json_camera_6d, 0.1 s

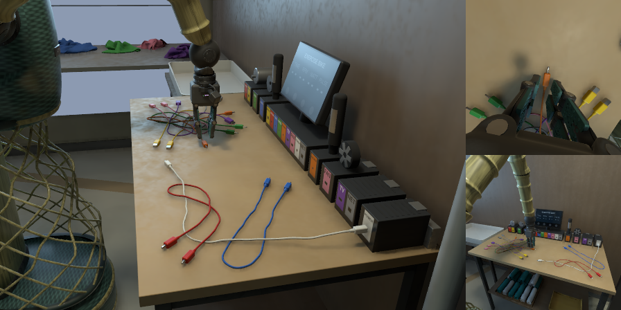R -84 -76 1263, -3 90 43, -98 6 -18, 23. Base. Camera 523, 2 -90 -43
{"arm": {"position": [-0.084, -0.076, 1.263], "rotation": [0.190, 0.428, -0.884, -0.981, 0.060, -0.183], "gripper": 0.023}, "base": [0.000, 0.000, 0.000]}

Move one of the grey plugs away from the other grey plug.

{"arm": {"position": [-0.086, -0.110, 1.278], "rotation": [0.183, 0.428, -0.885, -0.983, 0.055, -0.176], "gripper": 0.028}, "base": [0.000, 0.000, 0.000]}
